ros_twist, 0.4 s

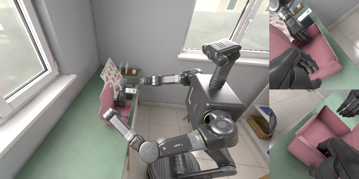R 563 -256 769, 0 0 -100, -8 100 0, 16, tips 14 35 123, 21 66 125, 4 67 124, -13 68 121, -27 71 109. L 554 -4 839, 0 0 -100, -4 100 0, 18, tips 15 -30 124, 21 -63 125, 4 -63 126, -12 -64 122, -28 -67 109. Base. Camera 378 580 1611, 8 -79 -61, -99 -13 3

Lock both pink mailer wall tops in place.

right_twist: {linear: {x: 0.001, y: 0.000, z: 0.066}, angular: {x: 0.00, y: 0.00, z: 0.00}}
right_gripper: {position: 0.036}
right_thumb: {thumb_x: 0.003, thumb_y: -0.014, thumb_z: 0.002}
right_index: {index_x: 0.000, index_y: 0.005, index_z: 0.001}
right_middle: {middle_x: 0.000, middle_y: 0.001, middle_z: 0.002}
right_ring: {ring_x: 0.000, ring_y: 0.003, ring_z: 0.002}
right_little: {little_x: 0.000, little_y: 0.000, little_z: 0.000}
left_twist: {linear: {x: 0.020, y: -0.006, z: 0.000}, angular: {x: 0.01, y: 0.01, z: -0.07}}
left_gripper: {position: 0.019}
left_thumb: {thumb_x: 0.000, thumb_y: 0.000, thumb_z: 0.000}
left_index: {index_x: 0.000, index_y: 0.000, index_z: 0.000}
left_middle: {middle_x: 0.000, middle_y: 0.000, middle_z: 0.000}
left_ring: {ring_x: 0.000, ring_y: 0.000, ring_z: 0.000}
left_little: {little_x: 0.000, little_y: 0.000, little_z: 0.000}
cmd_vel: {linear: {x: 0.000, y: 0.000}, angular: {z: 0.000}}
